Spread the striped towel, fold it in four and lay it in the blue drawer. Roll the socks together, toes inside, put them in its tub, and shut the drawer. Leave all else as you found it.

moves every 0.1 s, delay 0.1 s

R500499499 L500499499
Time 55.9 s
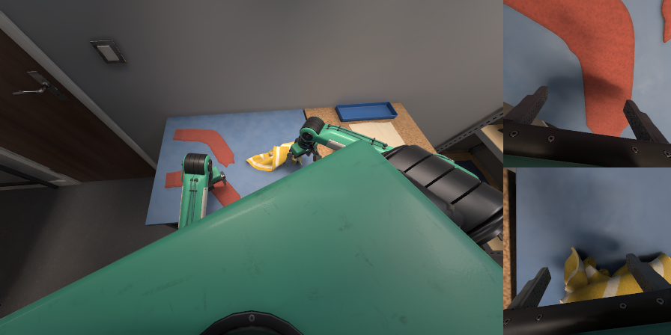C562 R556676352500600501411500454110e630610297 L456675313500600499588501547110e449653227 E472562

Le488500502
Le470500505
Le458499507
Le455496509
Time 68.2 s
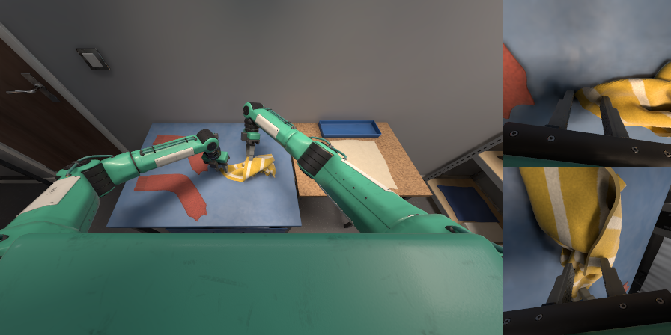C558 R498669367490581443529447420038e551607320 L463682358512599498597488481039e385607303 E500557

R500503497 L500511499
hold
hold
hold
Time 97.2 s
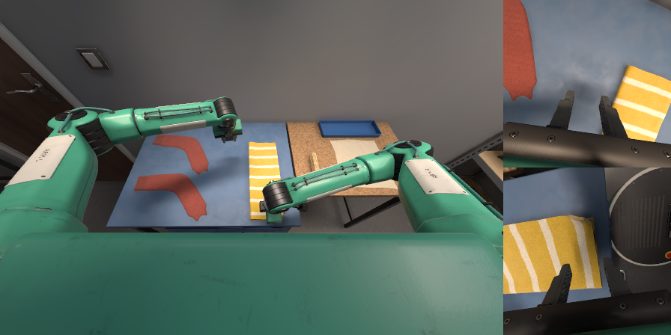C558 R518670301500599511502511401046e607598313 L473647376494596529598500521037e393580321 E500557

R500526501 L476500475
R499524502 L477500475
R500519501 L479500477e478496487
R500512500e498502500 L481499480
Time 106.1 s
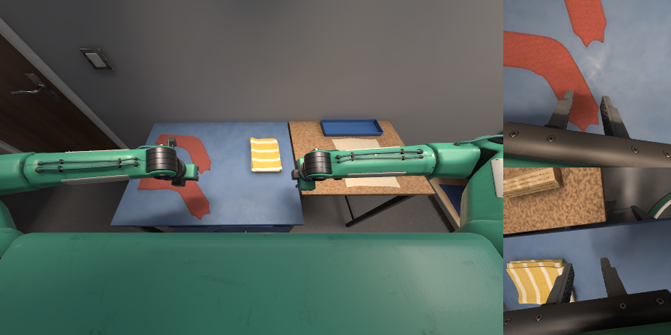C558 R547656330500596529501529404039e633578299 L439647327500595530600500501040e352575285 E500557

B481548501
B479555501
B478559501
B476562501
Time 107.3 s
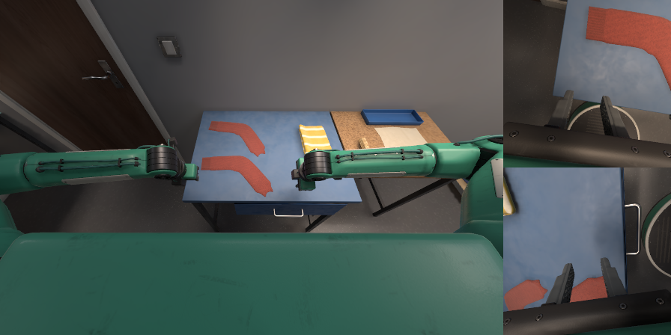C558 R549655331500596530501530404039e637578300 L441647328500595530600499501040e355575286 E500557

B496512500
hold
hold
hold
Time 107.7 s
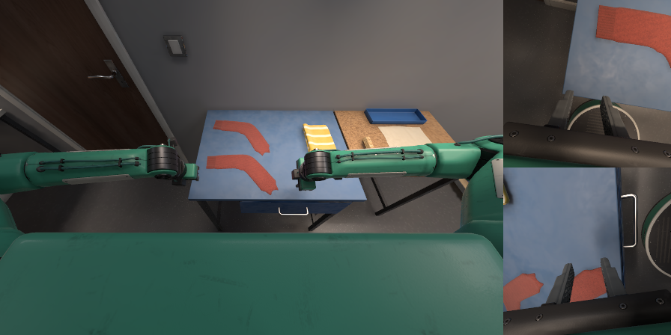C558 R548656331500596529501529404039e635578299 L440647328500595530600500501040e354575286 E500557

hold
hold
hold
hold
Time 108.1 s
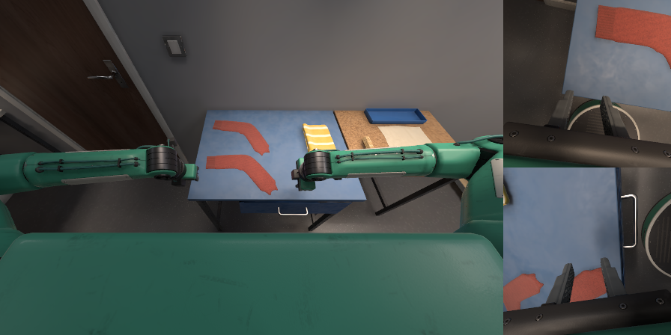C558 R548655331500596529501529404039e636578300 L440647327500595530600500501040e354575286 E500557

R502501497501500500500
R509508485504500500500
R518517471507500500500
R522521464509500501500
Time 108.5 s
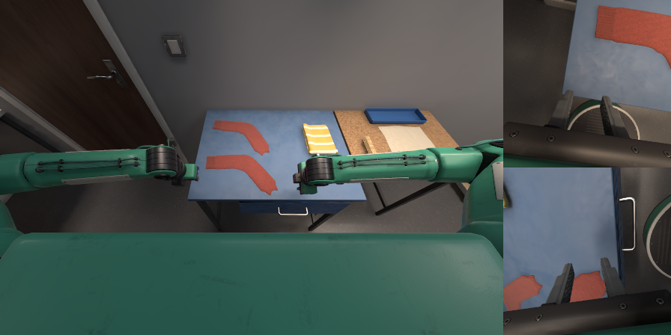C558 R552659325500594534501534406039e639580294 L440647327500595530600500501040e354575285 E500557

R522521464509500501500
R521521464509500501500
R521522465509501500500
R519524466510501500500e512512472
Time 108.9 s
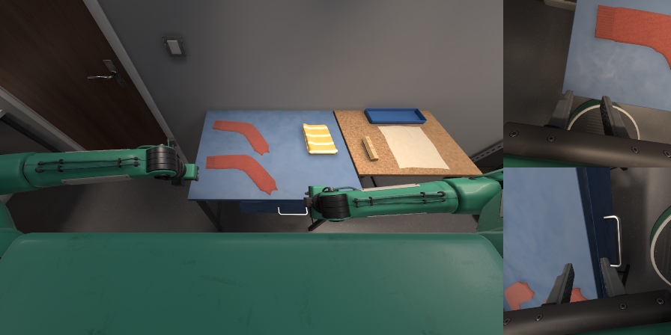C558 R561669310500589547500547411039e647586279 L440647328500595530600500501040e353575286 E500557

R515526469511500500500
R505532476512500500500
R495538484514500501500
R483538494514500501500
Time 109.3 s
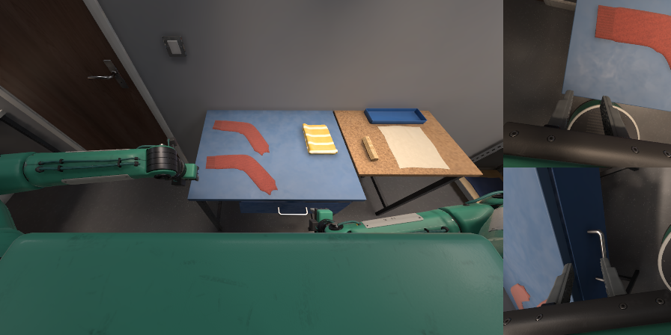C558 R564683300500579561500561421039e645597273 L440647328500595530600500501040e353575286 E500557

R476537502513500500500e468545511
R472536506513500500500e463544512
R473534507512500500500e464540508
R483520503507500500500
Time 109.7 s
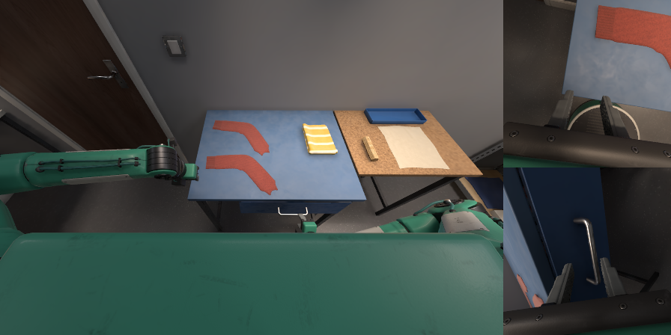C558 R553699302500566575500575434039e631616276 L440647328500595530600500501040e354575286 E500557

hold
R500500499
hold
R500501502
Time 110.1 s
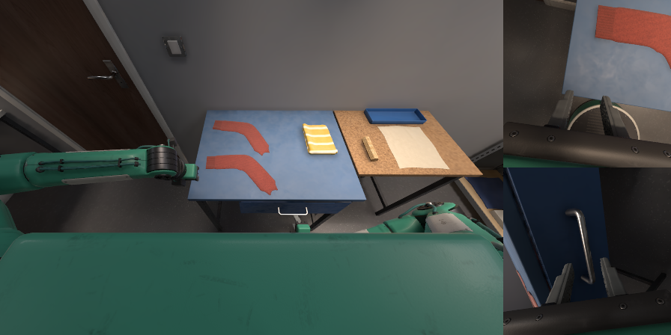C558 R552701302500564576500576436039e629618276 L440647328500595530600500501040e353575286 E500557

R500509512
R500519522500500500497
R500524527
R500523526500500500482e489504511
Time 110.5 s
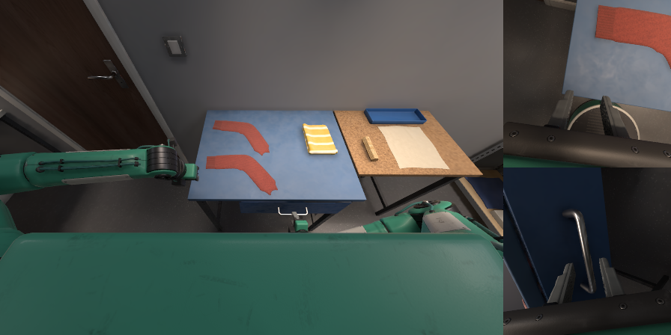C558 R552708310500564577500577436036e626620278 L440647328500595530600500501040e353575286 E500557

R500514516e492502509
R500505506500500500482
hold
hold
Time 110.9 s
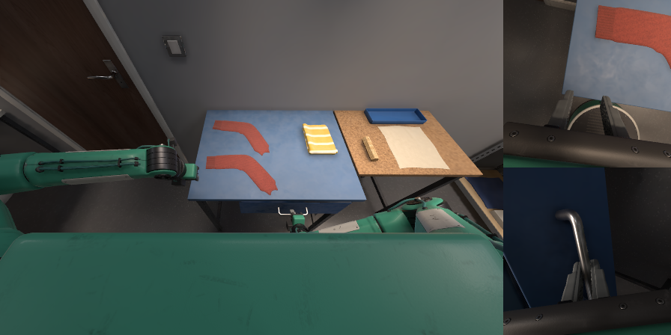C558 R552711315500564577500577436011e624620281 L440647328500595530600500501040e354575286 E500557

R501500490
R501500479
R501499463
R501499454e502508485
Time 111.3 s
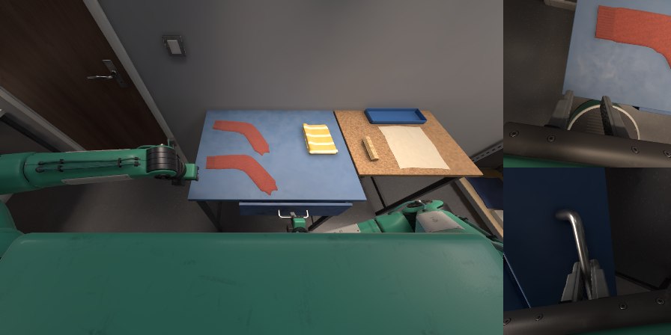C558 R552711307500564577500577436012e625622277 L440647327500596530600500501040e354575285 E500557

R501499448e501509483
R501499448e500510482
R501499448e500510480
R501499448e499511479
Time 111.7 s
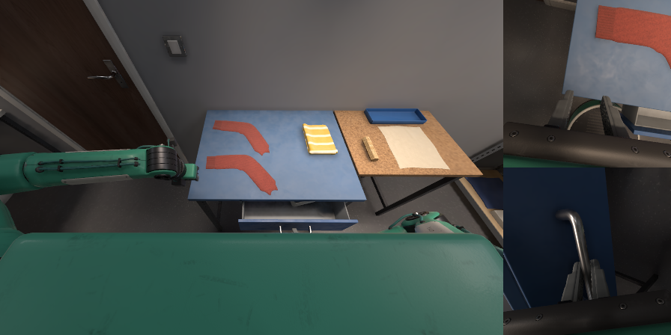C558 R552711287500564577501577436012e625627269 L440647327500595530600500501040e354575286 E500557

R502499448e499511478
R502499448499501501500
R502499448e502511466
R502499448e502510464
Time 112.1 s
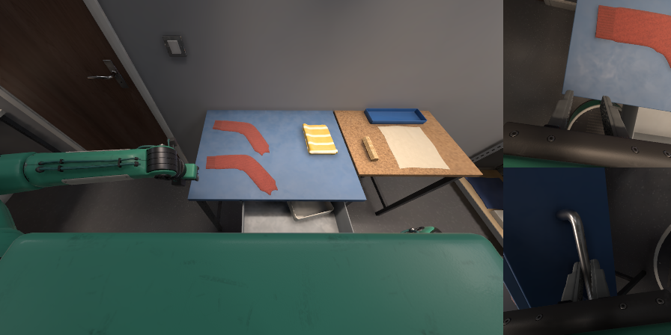C558 R552711266500564577501577436012e624632258 L440647328500595530600500501040e354575286 E500557

R502499447e502508461
R502499447e501507460
R502499448e499506462
R502499451e500503461
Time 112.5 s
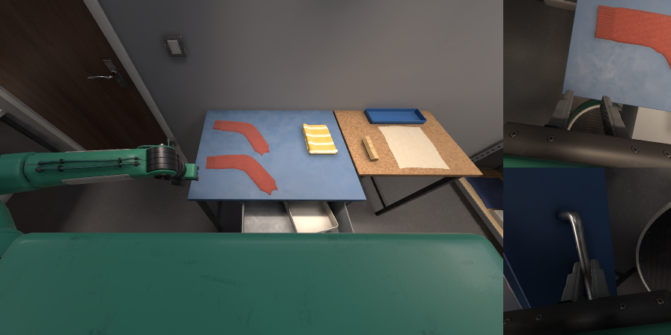C558 R551712245500564577501577436012e623636243 L440647328500595530600500501040e354575286 E500557

R502499467e502500472
Re503499488
hold
hold
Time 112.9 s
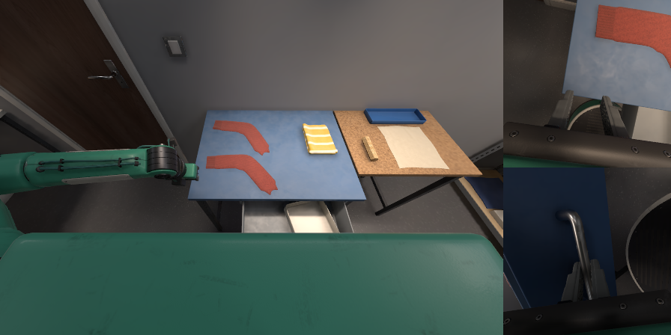C558 R551711237500564576501576436012e624636236 L440647328500595530600500501040e354575287 E500557

R502498500500501501514
R502497499500501501527
R502497498
R501495495
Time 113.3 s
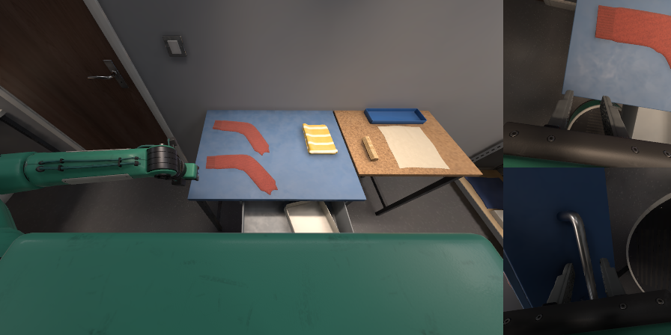C558 R552711237500565576500576435039e624636235 L440647328500595530600500501040e353575286 E500557

R503483484
R506468474499500500500e515487478
R516460482498500500500e526476482
R525458498497500500500e534467497
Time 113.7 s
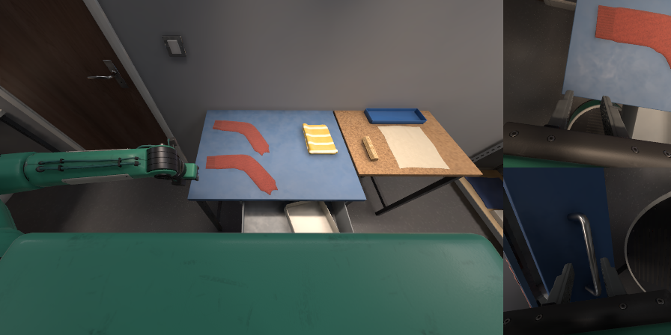C558 R555700230500566575500575434039e630630229 L440647328500595530600500501040e354575287 E500557

R531459512496500500500e537461510
R531463521496500501500
R529473530495500502500
R526483538493499502500
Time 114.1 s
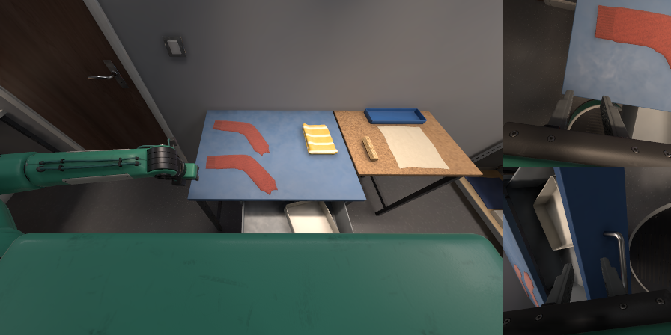C558 R567685237499571570499570428039e646612234 L440647328500595530600500501040e353575286 E500557

R524491544492499503500
R521496547492499503500
R519499547492499503500
R519499547492499504500
